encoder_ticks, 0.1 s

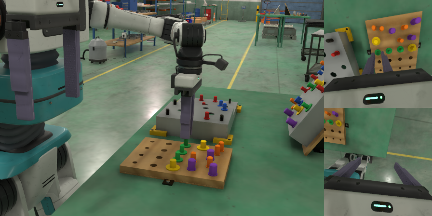R joints 119 78 -89 132 115 -107 58, 289 -309 245, 0 0 -100, 0 -100 0, 128. L joints 77 31 -82 103 -100 94 -109, 434 105 61, 0 0 -100, 0 -100 0, 23. Torso joints 389. Base. Camera 618 -824 413, -25 92 -29, 96 27 3
3405,2935,1038,3550,3360,825,2709,128,2926,2400,1113,3225,905,3112,813,23,389,0,0,2048

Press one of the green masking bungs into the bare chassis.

3405,2935,1038,3550,3360,825,2709,128,2908,2401,1101,3221,885,3094,809,23,389,0,0,2048
